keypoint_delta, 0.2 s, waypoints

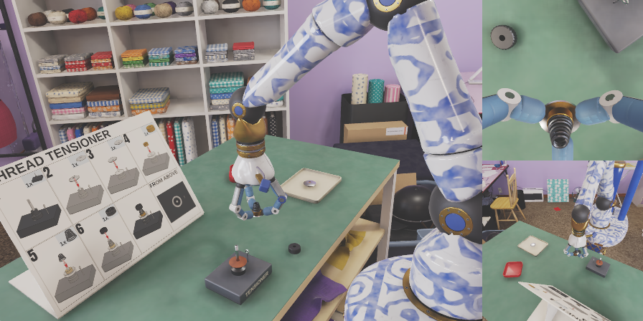R 1 487 765, 2 100 -1, -96 2 27, 28, tips 0 -24 132, 18 10 132, -18 11 133. Base. Camera 565, -3 42 91, 100 7 0

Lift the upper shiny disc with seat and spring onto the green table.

R506537513495501502504500500t500501499i500499499m501499499
